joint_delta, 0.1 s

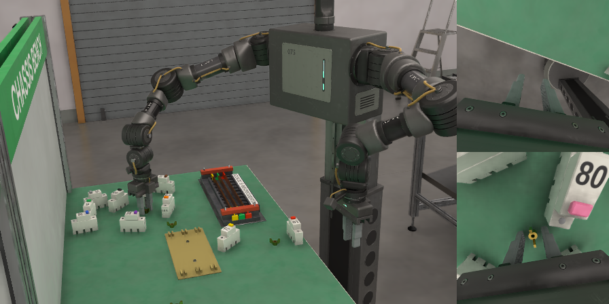R joints 70 38 -107 65 -57 -2 14, 545 -397 14, 0 0 -100, -97 -26 0, 31. L joints 91 61 -123 127 -63 -18 -45, 351 381 142, 0 0 -100, -30 -95 0, 31. Torso joints 920. Base. Camera 1395 1198 895, -57 -74 -35, -78 63 -4

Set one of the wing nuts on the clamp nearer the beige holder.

R501500500499499501500476 B500500500
